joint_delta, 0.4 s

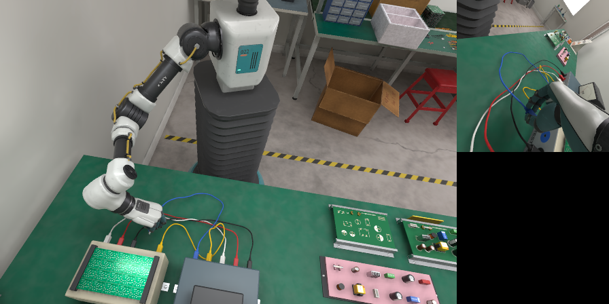R joints 17 49 90 80 -89 -76, 444 -420 89, 11 -7 -99, 22 97 -5, 8, tips 16 35 124, 24 58 125, 6 58 125, -11 43 56, -22 42 51. Torso joints 332. Base. Camera 785 -322 870, -58 23 -78, 28 96 8

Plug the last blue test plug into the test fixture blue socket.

R596434375433427431492t501512497i499493498m499494498r501500501l500500501 B500500500
